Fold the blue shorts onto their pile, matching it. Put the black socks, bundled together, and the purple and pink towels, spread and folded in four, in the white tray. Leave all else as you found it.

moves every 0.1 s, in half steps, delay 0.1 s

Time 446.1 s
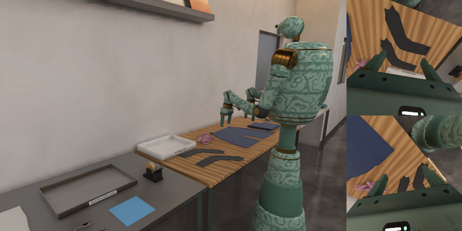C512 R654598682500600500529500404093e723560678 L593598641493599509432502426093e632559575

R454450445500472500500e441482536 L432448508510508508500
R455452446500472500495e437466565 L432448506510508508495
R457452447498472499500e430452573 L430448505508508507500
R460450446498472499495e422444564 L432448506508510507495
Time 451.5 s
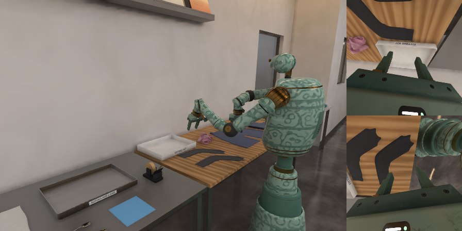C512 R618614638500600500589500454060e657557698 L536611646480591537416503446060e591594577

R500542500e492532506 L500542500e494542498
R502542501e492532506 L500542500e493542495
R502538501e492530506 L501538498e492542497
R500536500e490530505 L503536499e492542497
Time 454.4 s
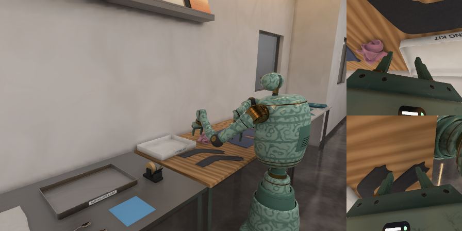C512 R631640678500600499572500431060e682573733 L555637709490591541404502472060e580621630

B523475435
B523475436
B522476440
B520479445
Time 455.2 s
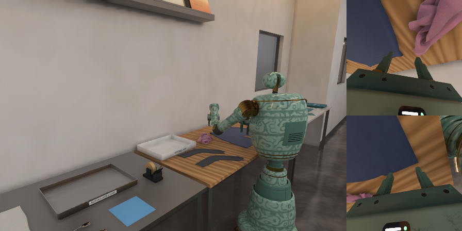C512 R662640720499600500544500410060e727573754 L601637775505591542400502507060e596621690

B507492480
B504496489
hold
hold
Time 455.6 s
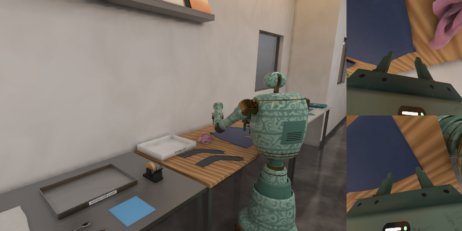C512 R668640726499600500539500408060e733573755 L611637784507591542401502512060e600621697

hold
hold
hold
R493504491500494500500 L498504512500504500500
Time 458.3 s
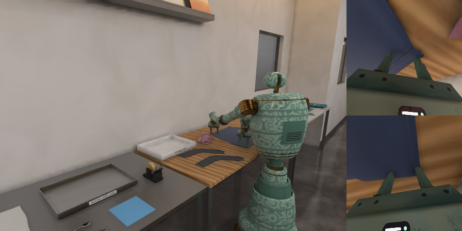C512 R657667712500600500571500430057e719595744 L608667805515593534409500542057e611609715

L502500501
hold
R500502500 L500502500
R500504500 L501504498
R501504498 L501504498
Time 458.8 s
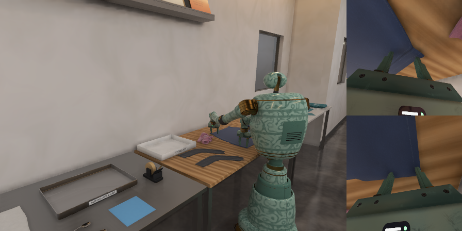C512 R656668713500600500571500430057e719595744 L608667805515593534409500542057e612609715

R501504498 L501504498
R501504498 L500506500
R500504500 L500506500
R500504500 L500504500
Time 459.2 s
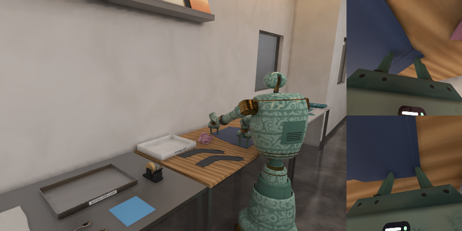C512 R656669712500600500571500430057e719596744 L609668805515593534409500542057e612609715

R500504500 L501506498
R500504500
R500506500
R500506500
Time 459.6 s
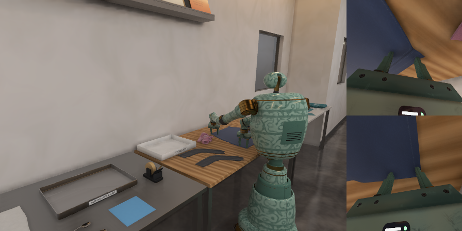C512 R656670712500600500571500430057e719596744 L609669805515593534409499542057e612609715

R500506500500500500493 L501506498500500500493
R500504500
hold
hold
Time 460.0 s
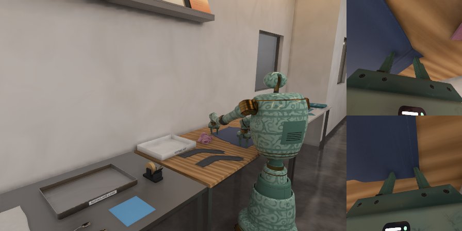C512 R656670712501600500571499430050e718596744 L609669805515593535409499542050e612609715

R500504500502500501493 L499506497498500499494
hold
R502504501499500502494 L501506498498500499493
hold
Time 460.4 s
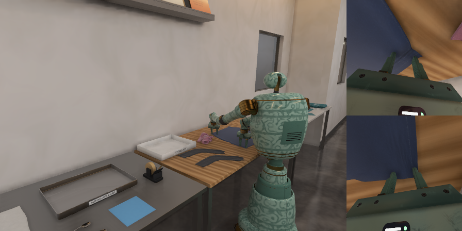C512 R656670712500600500571500430038e719596744 L609669805515593535409499542038e612609715

R500504500500500500493 L501506498498500499494
hold
R500504500500500500493 L501506498500500500493
hold
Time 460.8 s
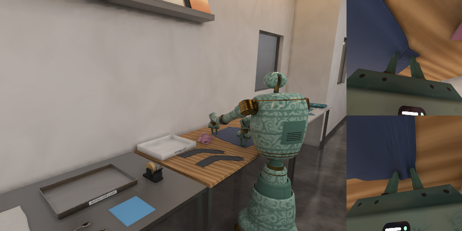C512 R656670712500600500571500430025e719596744 L609669805515593535409499542025e612609715

R500506500500500500493 L499506497498500499493
hold
R503504499500500500493 L501506498500500500493
hold
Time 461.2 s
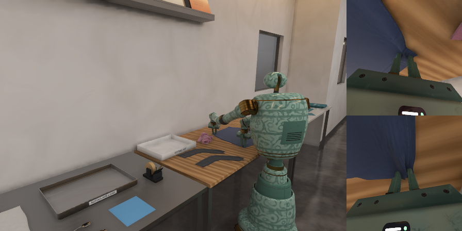C512 R656670713500600500571500430013e719596744 L609669805515593535409499542012e612609715

R501504498500500500495 L499506497498500499496
hold
L499506497500500500495
L499506497500500500500
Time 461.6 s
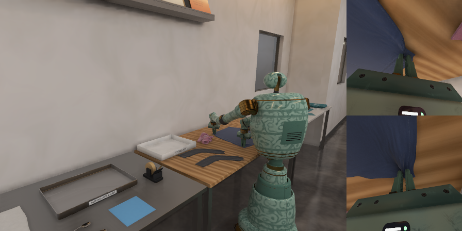C512 R656670713500600501571501430008e719596744 L609669805515593535409500542003e612609715

hold
hold
R501506498
hold
R501504498
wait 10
R501506498
hold
R501504498
hold
hold
hold
hold
hold
hold
hold
R501506498
hold
R501504498
hold
hold
hold
hold
hold
hold
R501506498
hold
R501504498
hold
L499508497
hold
L499506497
hold
R501506498
hold
R501504498
hold
L499508497
hold
L499506497
hold
hold
R504494501 L500500500
R507480505498500499500 L504492501
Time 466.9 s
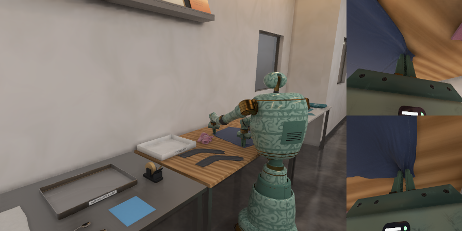C512 R656670713500600501571500430008e719596744 L609669805516593535409500542003e612609715

R512464508497500501495 L508480503
R514454514497500501500 L509472505
R516452514496500501500 L508470507
R517454517495500502500 L510472508502498501500
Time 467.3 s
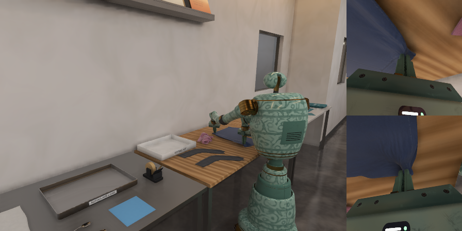C512 R659661715499600499572500430004e723590748 L610664806515593534409500541003e612608716

R519456519497500503500 L510474508
R519456519497502503500 L510476508501498503500
R519456517495502502500 L510476508
R521456520494500504500 L508476507503500503500
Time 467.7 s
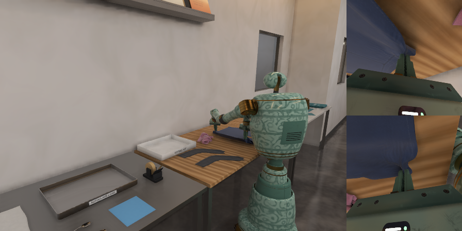C512 R663651719496600496571500430004e730583753 L612659808514593535408498540003e613607716

R522458523496500505500 L509474510
R522456523497500503500 L509476510502498501500
R522458523495500502500 L510476508502498501500
R524460523497500503500 L510478508504498501500
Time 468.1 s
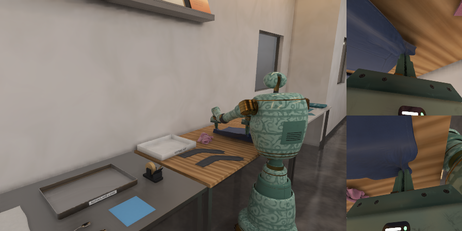C512 R668642725493599493571500430004e739578756 L614653810513592537408497539003e614606717

R526460524497500503500 L509478510
R525460526495500502500 L509478510501500503500
R527460526495500502500 L510478508503500503500
R527460526496500505500 L512480508504498501500
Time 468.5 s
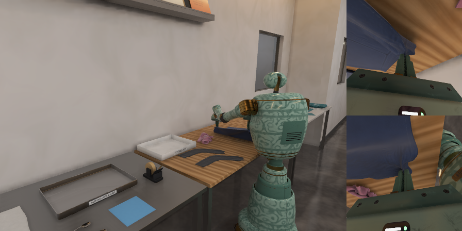C512 R673633730490599489571499430004e749573758 L616649812511592538408495539003e615604719

R528462529496500505500 L509482510502498501500
R530464530497500503500 L511480510501498503500
R530464530497500503500 L511482510
R529466532495500502500e543494498 L509484510504500501500
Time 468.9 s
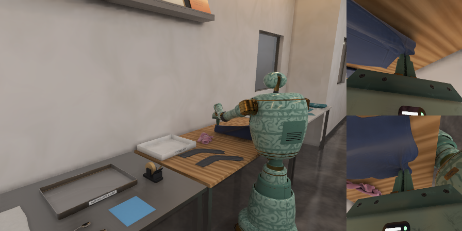C512 R680624737486598486571500430004e759569759 L619645814509591540408493537003e617601721

R533466533495500502500 L509484510504500501500
R535468533497500503500 L511486510504498501500
R534468535497500503500 L511486510
R532470535495500502500 L511488510501498503500
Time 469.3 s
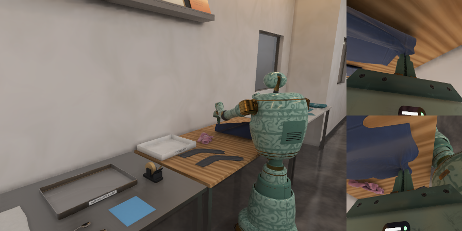C512 R687617745484597483571500430004e769568757 L621642817509590542407492537003e618600722

R528476529497500503500 L507490509
R519486517 L504494506502500501500
R510492508 L504496501502500501500
hold
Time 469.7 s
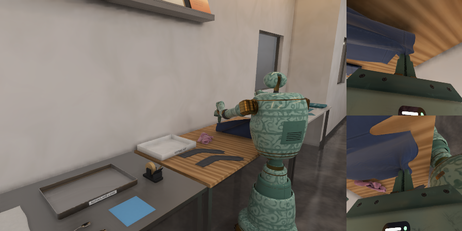C512 R692613750482597481571500430004e774567756 L623640819507590543407491536003e620598723

hold
hold
hold
hold
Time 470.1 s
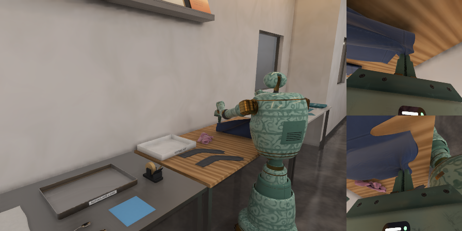C512 R692612751482597481571500430004e774567756 L623640818507590543407490536003e620598723

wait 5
L500498500
hold
hold
hold
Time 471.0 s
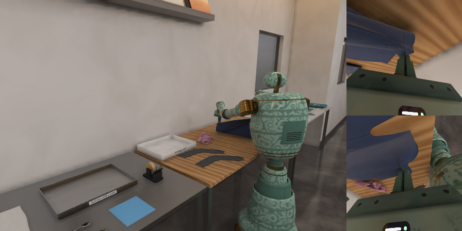C512 R692613751482597481571500430004e774567756 L623640819507590543407490536003e620598723

hold
R499498497 L497498497 B501499500
R498498495 L496498494 B502498500
R496500494 L494500494 B502497500
R494500492 L493500491 B502496500
R492498487 L491498488 B503495500
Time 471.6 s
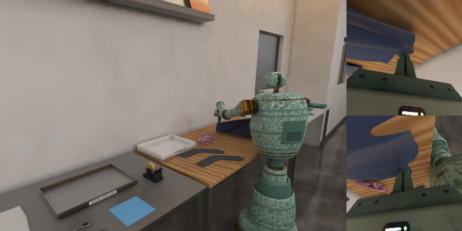C512 R692613751482597481571500430004e774567758 L623640819507590543407490536003e619600723

R490498486 L491500488 B505494500
R489500488 L489500488 B505493500
R488500485 L488500487 B505492500
R488498481 L487498483 B506492500
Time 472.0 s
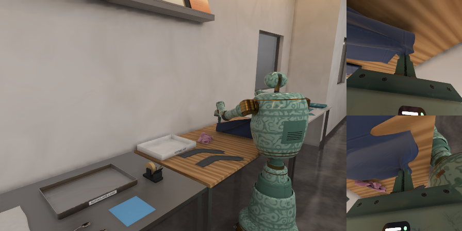C512 R692613751482597481571500430004e774566761 L623640819507590543407490536003e619603723

R486496480 L486498480 B507491500
R483498481 L483502481 B507490500
R483500481 L481500481 B507489500
R484498479 L482498479 B508489500
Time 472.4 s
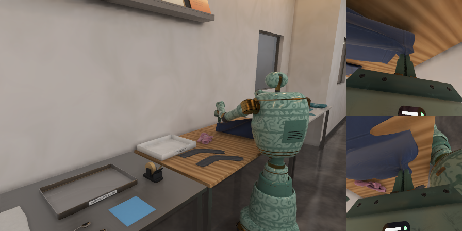C512 R692613751482597481571500430004e773566766 L623640818507590543407490536003e619607724

R483498477 L480498478 B509489500
R481498476 L480500478 B509488500
R479498476 L479500476 B509487500
R481498474 L481498474 B509487500
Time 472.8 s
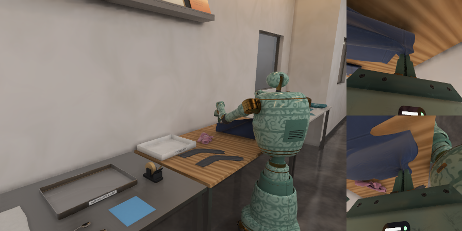C512 R692613751482597481571500430004e773565771 L622640819507590543407490536003e620610725

R480498474 L479498476 B509487500
R478498473 L477500475 B509487500
R480500474 L477500475 B510487500
R480500474 L478498473 B510486500
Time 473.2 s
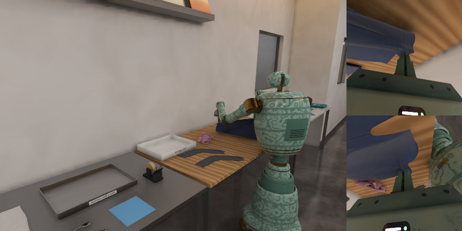C512 R692613750482597481571500430004e772564777 L622640818507590543407490536003e620613726

R479498476 L479498476 B509486500
R480498474 L479500476 B509487500
R480498474 L478498473 B510487500
R479498476 L479500476 B509487500
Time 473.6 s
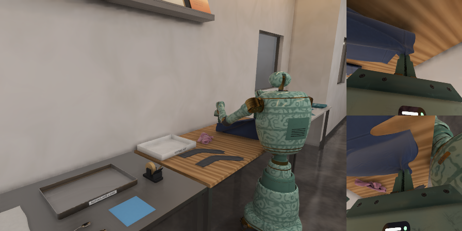C512 R692613750482597481571500430004e770563782 L622640818507590543407490536003e621616727

R481498476 L480500478 B509487500
R481498474 L481498476 B509488500
R483500477 L483500477 B508489500
R482500479 L480500478 B508489499
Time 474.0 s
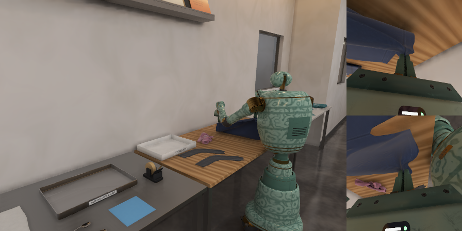C512 R692613751482597481571500430004e769562786 L622640818507590543407490536003e622617728

R484498479 L482498479 B508489500
R486498480 L485498482 B507490500
R485498482 L484498484 B507491500
R485498482 L486498485 B506491500
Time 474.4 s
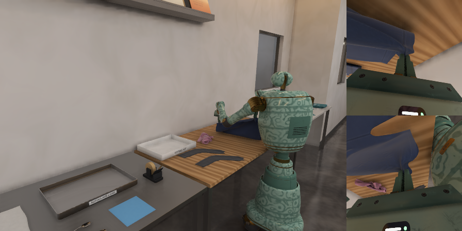C512 R692613751482597481571500430004e768561789 L622640819507590543407490536003e623618728

R488498485 L488500485 B505492500
R493498485 L490500486 B505493500
R492498487 L489498488 B504494500
R491500490 L491500490 B504495500
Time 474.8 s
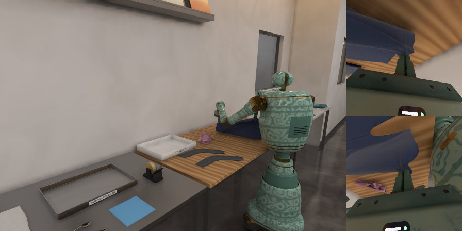C512 R692612751482597481571500430004e767561791 L623640819507590543407490536003e624618729

R494498492 L494498492 B503496500
R496498492 L496498494 B502497500
L496498494 B501498500
R499498497 B501499500
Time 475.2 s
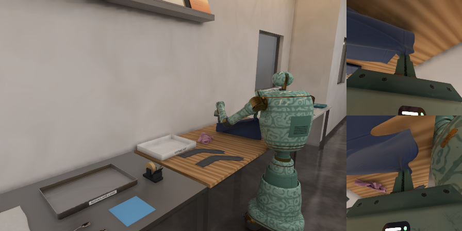C512 R692613751482597481571500430004e767560792 L623640819507590543407490536003e624619729

hold
hold
hold
hold
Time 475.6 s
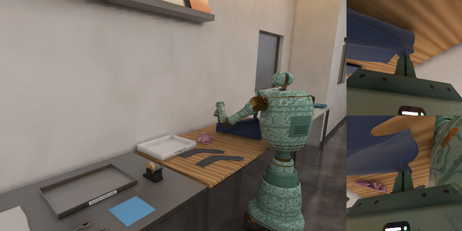C512 R692612751482597481571500430004e767560792 L622640819507590543407490536003e624619729

hold
R499488502497500501500 L501498498499502504500
R498476506494500504500 L503496499497504508500
R497466509493500508500 L503494499495504509500
R495460513490500511500 L503494499493506513500
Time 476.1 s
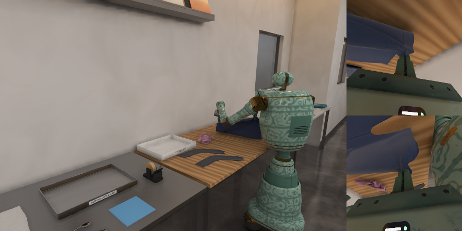C512 R691609752480596479571499430004e769560793 L623639819505591541408488538003e624618730

R496464511490500509500 L503494499494504511500
R497474508494502506500 L503494499495502507500
R499486502 L503498499499502504500
hold
